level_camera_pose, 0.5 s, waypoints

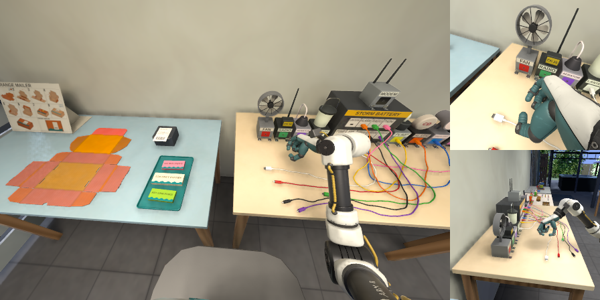R 264 476 416, -46 88 3, 7 0 100, 12, tips 17 28 107, 17 66 108, 7 43 74, -10 40 66, -21 39 60. Base. Camera 583, 0 74 68, 100 0 0
R566619354454588503507500600012t500500500i500500500m500500500r500500500l500500500 B500500500

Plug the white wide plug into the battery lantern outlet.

R566619354453588503507500600012 B495531500
